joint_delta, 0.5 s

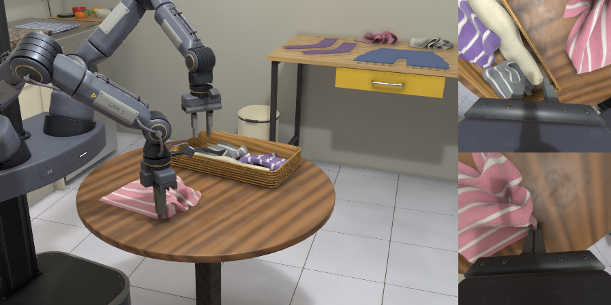R joints -4 59 16 81 -43 54 -17, 539 -70 32, 1 0 -100, 87 -50 1, 2. L joints 22 34 25 98 -41 57 -17, 480 258 121, 1 0 -100, -65 -76 0, 33. Torso joints 440. Camera 1275 -1134 731, -42 82 -39, 89 45 0

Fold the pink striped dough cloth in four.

R500500500500500500500498 L431474461569516462741508
